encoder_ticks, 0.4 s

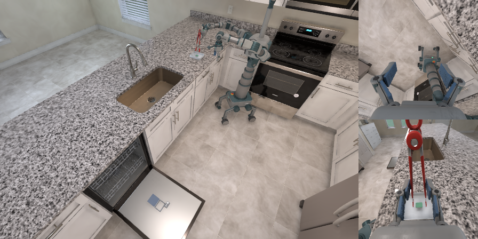R joints 106 70 -96 90 -41 36 -48, 626 -310 1145, 64 69 -34, 74 -68 0, 36. L joints 133 29 -120 65 124 -97 30, 572 238 1186, 0 0 -100, 0 -100 0, 96. Torso joints 334. Base. Camera 1154 1748 2086, -9 -64 -76, -99 14 0
3251,2839,953,3077,1586,2461,1496,36,3560,2372,683,2791,3463,943,2387,96,334,0,0,2048

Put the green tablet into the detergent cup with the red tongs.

3237,2834,955,3076,1588,2456,1484,35,3559,2372,683,2790,3463,943,2387,96,334,0,0,2048
